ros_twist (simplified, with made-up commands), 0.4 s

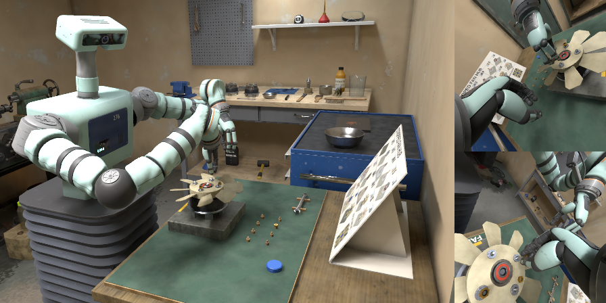R 436 35 169, 2 0 -100, -23 97 -1, 0, tips 13 33 104, 20 44 106, 4 45 105. L 431 172 194, 0 0 -100, -82 57 0, 16, tips 12 -25 104, 20 -53 105, 6 -54 105. Base. Camera 885 -912 583, -37 87 -32, 93 37 -4

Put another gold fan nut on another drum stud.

right_twist: {linear: {x: -0.009, y: 0.003, z: -0.018}, angular: {x: 0.00, y: 0.00, z: 0.03}}
right_gripper: {position: 0.000}
right_thumb: {thumb_x: 0.000, thumb_y: 0.000, thumb_z: 0.000}
right_index: {index_x: 0.000, index_y: 0.000, index_z: 0.000}
right_middle: {middle_x: 0.000, middle_y: 0.000, middle_z: 0.000}
left_twist: {linear: {x: 0.001, y: 0.000, z: 0.000}, angular: {x: 0.00, y: 0.00, z: 0.00}}
left_gripper: {position: 0.016}
left_thumb: {thumb_x: 0.000, thumb_y: 0.000, thumb_z: 0.000}
left_index: {index_x: 0.000, index_y: 0.000, index_z: 0.000}
left_middle: {middle_x: 0.000, middle_y: 0.000, middle_z: 0.000}
cmd_vel: {linear: {x: 0.000, y: 0.000}, angular: {z: 0.000}}
